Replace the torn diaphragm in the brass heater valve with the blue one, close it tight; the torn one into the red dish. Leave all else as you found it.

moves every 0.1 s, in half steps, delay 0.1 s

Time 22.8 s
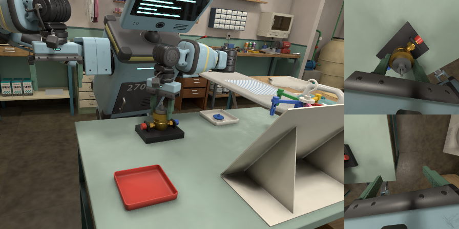C522 R418558427501600500416500446110e353523465 L496585454500600500412500547057e554538503

L500500500500388500500
L500500500500386500500
L500500500500386500500e498482504
L500500500500386500500
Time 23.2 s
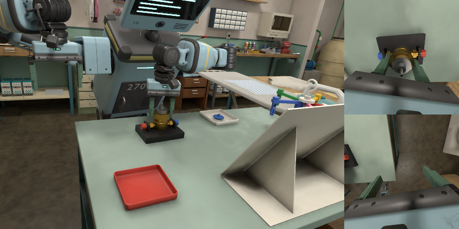C522 R418558428501600500416500446110e352522465 L496585454500600500404500472057e554536503

L500500500500386500500
L500500500501386498500
L500500500501386498500
L502500501501386498500e495480504
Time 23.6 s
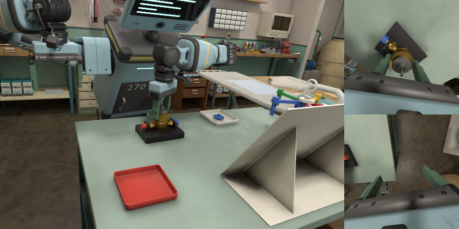C522 R418558427501600500416500446110e353523465 L496585454500600500459500409057e553532504

L502500501501384498500
L502500501501386498500
L502500501501386498500e491476504
L502500501501386498500
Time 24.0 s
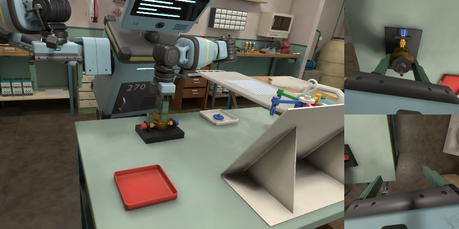C522 R418558427501600500416500446110e353523465 L495585454499600500533500405057e553528505

L502500501501386498500
L502500501501386498500
L502500501501384498500e487472507
L501500503501384498500
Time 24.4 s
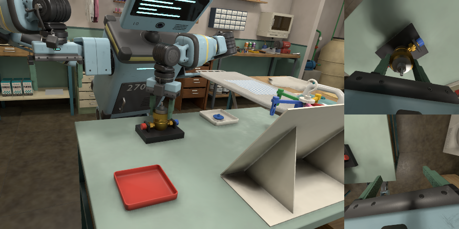C522 R418558427501600500416500446110e353523465 L495585454500600500596500473057e551523506

L501500503501386498500
L501500503501386498500e482468509
L501500503501386498500
L501500503501386498500
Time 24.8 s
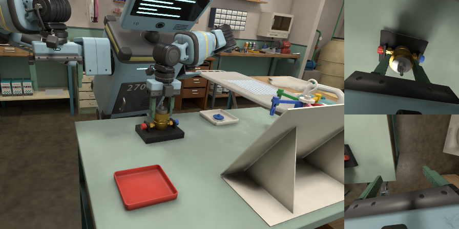C522 R418558427501600500416500446110e353523465 L495584454499600499583501556057e548517508

L499500502501386498500
L499500502501386498500
L500500500501386498500
L502500501501396498500e469470511
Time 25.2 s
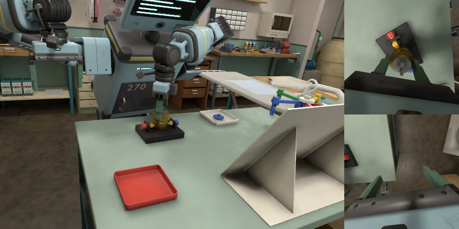C522 R418558427501600500416500446110e353523465 L495584454499600499512501599057e544511510

L502500501501438498500
L500500500503480499500
hold
hold
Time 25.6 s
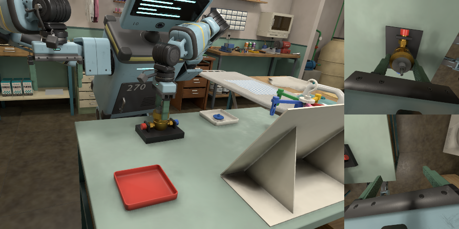C522 R418558428501600500416500446110e353523465 L495584454500600499463501593057e540507512

L500500500503500499510
hold
Le506508496
hold
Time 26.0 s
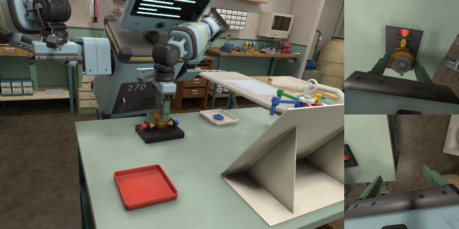C522 R418558428501600500416500446110e353523465 L495584454500600499463501593065e540507512

L500500500500510500500e513510497
L500500500500550500500e522524491
L500500500500590500500
L500500500501606503500
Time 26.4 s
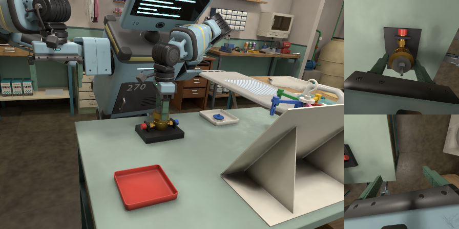C522 R418558428501600500416500446110e353523465 L495584454500600500479500598067e543510510

L500500500502608501500
L500500500500608500500
L498500499499610502500
L500500500499610502500
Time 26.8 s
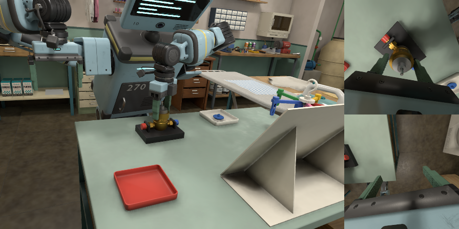C522 R418558427501600500416500446110e353523465 L496584454500600500556500583067e548517508

L500500500500608500500
L500500500500608500500e507518495
L500500500500610500500
L499500502500610500500
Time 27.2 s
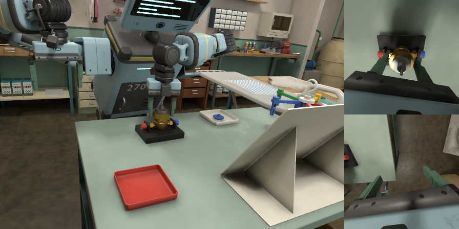C522 R418558427501600500416500446110e353523465 L496584454500600500597500526067e550522507

L500502500502598501500
L500500500500558500500
L500500500500520500500
hold
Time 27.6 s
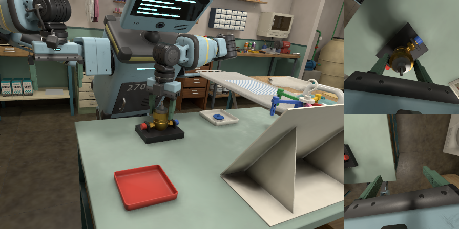C522 R418558427501600500416500446110e353523465 L496584454500600500587500451067e552526506

hold
L500500500500498500460
L500500500500498500460
L500500500500500500460
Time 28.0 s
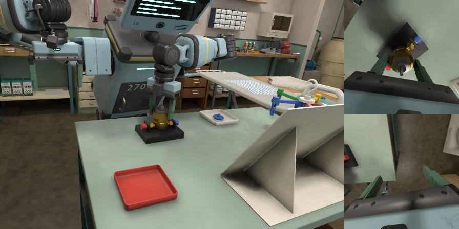C522 R418558427501600500416500446110e353523465 L496584454500600500587500450065e552526506

L500500500500500500490
L500500500500490500490
L500498500500450500490
L500498500500410500500
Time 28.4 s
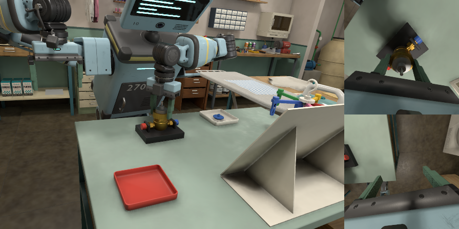C522 R418558427501600500416500446110e353523465 L496584454500600500588500453058e552526506

L500496500500394500500e489470508
L500494500499392497500
L500494500499390497500
L500494500499390497500
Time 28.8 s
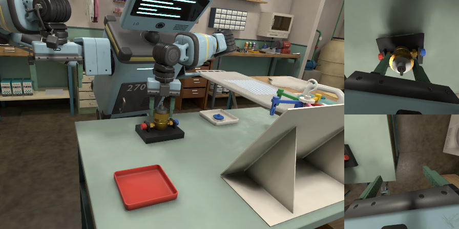C522 R418558427501600500416500446110e353523465 L495584454499600500597500524058e550521507

L500494500499390497500
L500494500501390498500
L502494501501390498500
L502494501501392498500
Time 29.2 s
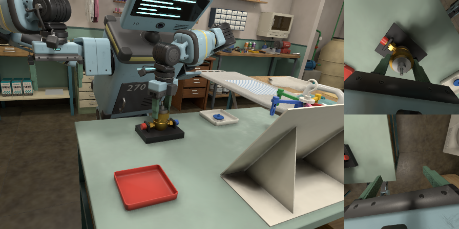C522 R418558427501600500416500446110e353523465 L495584454499600500548501588058e548516509

L502494501501392498500e474464511
L500498500501402498500
L500500500501442498500
L500502500500480500500
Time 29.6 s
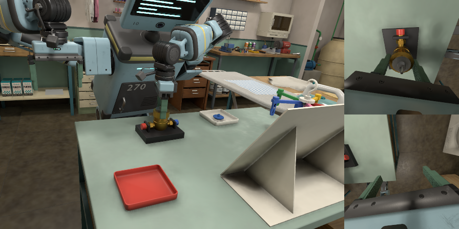C522 R418558427501600500416500446110e353522465 L495583454500600500479500598058e543509511

hold
hold
L500498500500500500510
L500498500500500500508
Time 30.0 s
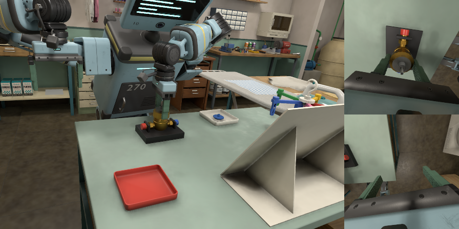C522 R418558427501600500416500446110e353523465 L495583454500600500463500593058e542509511

hold
hold
L499496502500502500500
L499476502500506500500
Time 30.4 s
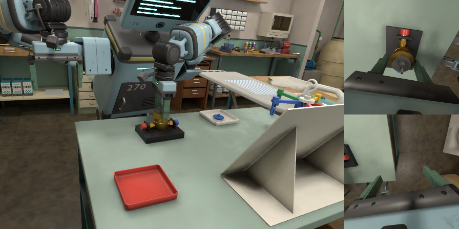C522 R418558427501600500416500446110e353523465 L495583454500600500463500593066e542509511

L500458500500510500500
L501454498500512500500
L500464500500512500500
L500480500
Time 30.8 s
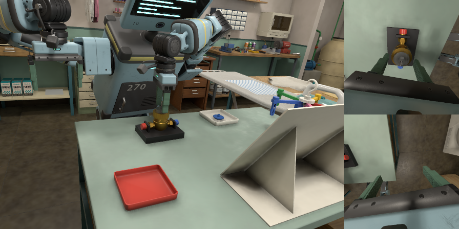C522 R418558428501600500416500446110e353523465 L495576454500600500469500595066e542506513

hold
hold
L500500500500500500460
L500500500500500500460
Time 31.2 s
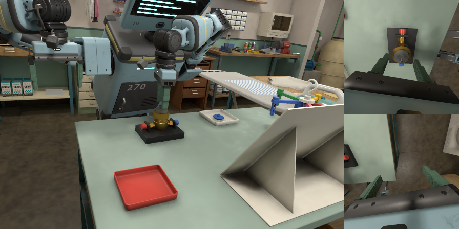C522 R418558427501600500416500446110e353523465 L495573454500600500472500596066e543506513

L500500500500500500460
L500500500500500500460
L500500500500500500469
hold
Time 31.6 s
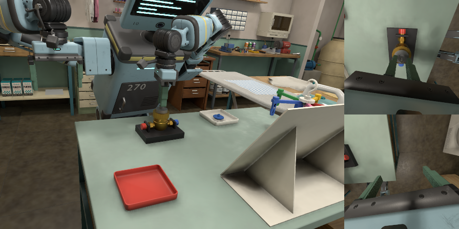C522 R418558427501600500416500446110e353523465 L495573454500600500472500596017e543506513

hold
hold
hold
L500492500
L500480500
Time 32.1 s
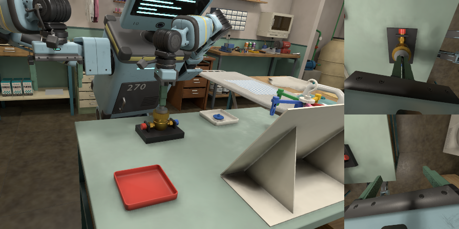C522 R418558427501600500416500446110e353523465 L495573454500600500472500596005e543506513

L500478500e504504497
L500486500e510514494
L500494500e507510495
L500494500
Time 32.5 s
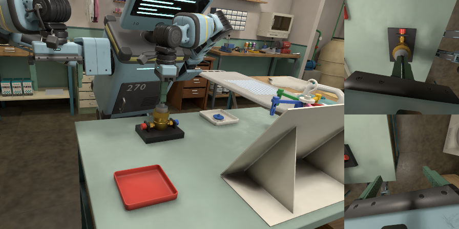C522 R418558427501600500416500446110e353523465 L495570454500600500472500596005e544507513

L500494500
L500494500
L504474505
L511444510
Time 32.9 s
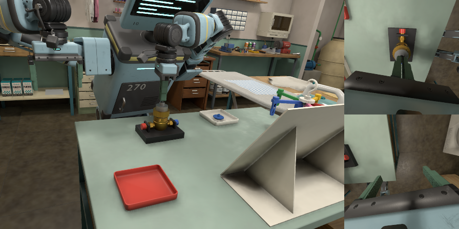C522 R418558427501600500416500446110e353523465 L496568454500600500472500596005e544507513

L534446526500502500500e540492523
L565476549e578500536
L587502563502502501500e594498553
L590508566502504501500e593500559
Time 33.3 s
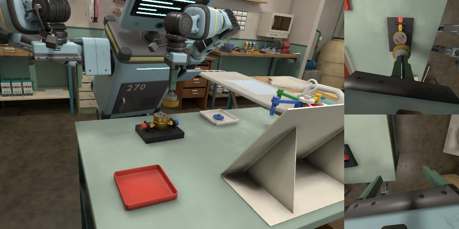C522 R417558427501600500416501446110e353523465 L505560462500600499473501596005e553505518

L585518566e594522553
L580530564501504498500e590532553
L565556549e568534542
L542582533502504501500e545536521
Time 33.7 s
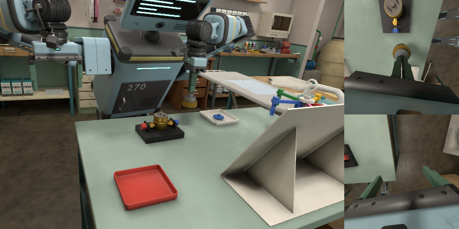C522 R418558427501600500416501446110e352523465 L524566476500600499476501597005e573508531

L520596517
L506594505
L499580502
L497558501
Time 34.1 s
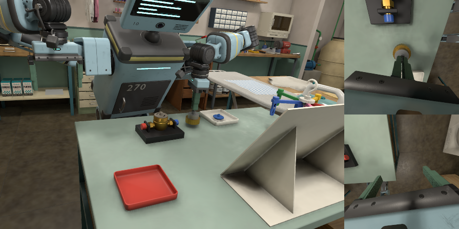C522 R418558427501600500416500446110e353523465 L528586479500600501477499597005e581517532

L500532500
L500512500
hold
hold
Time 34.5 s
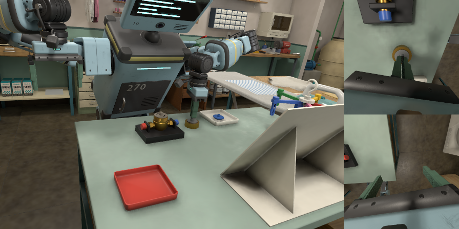C522 R418558427501600500416500446110e353523465 L528593479500600500477500597005e581520530

R525504508496488498460 L500500500500500500517
R552508518496474495460 L502496501
R573510524494464495460 L508470506
R588512530492460494460 L520446515
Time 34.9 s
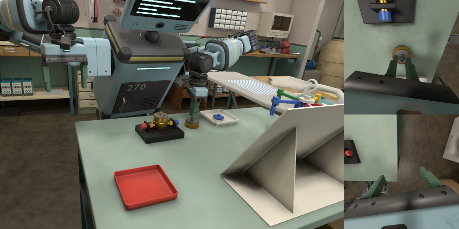C522 R425559430503600497424500435086e354520465 L528592479500600501477499597022e581520530

R595514533493456492460 L545456535500496500500
R597514534494454490460 L570482556500492500500
R600512533495452488472 L580498564500490500500e551504589
R600512533495452488500 L582500564500490500500e544508593
